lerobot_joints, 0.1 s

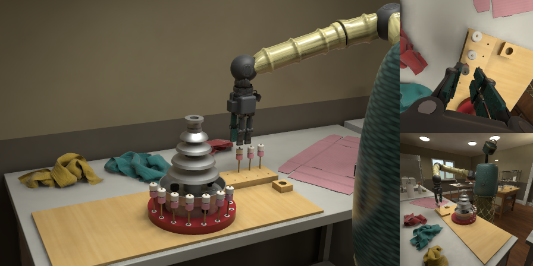R joints 120 60 48 109 99 71 -19, 687 -381 156, -1 0 -100, -87 49 1, 27. Torso joints 774. Base. Camera -53 1019 715, 51 -79 -33, -84 -55 3
{"j1.pos": 119.6, "j2.pos": 60.2, "j3.pos": 48.1, "j4.pos": 109.2, "j5.pos": 99.2, "j6.pos": 71.2, "j7.pos": -18.9, "grip.pos": 24, "t1.pos": 774.5, "forward.pos": 0.0, "left.pos": 0.0, "turn_left.pos": 0.0}

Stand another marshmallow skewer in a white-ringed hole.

{"j1.pos": 119.1, "j2.pos": 60.0, "j3.pos": 47.9, "j4.pos": 108.9, "j5.pos": 98.9, "j6.pos": 70.6, "j7.pos": -18.9, "grip.pos": 24, "t1.pos": 774.4, "forward.pos": 0.0, "left.pos": 0.0, "turn_left.pos": 0.0}
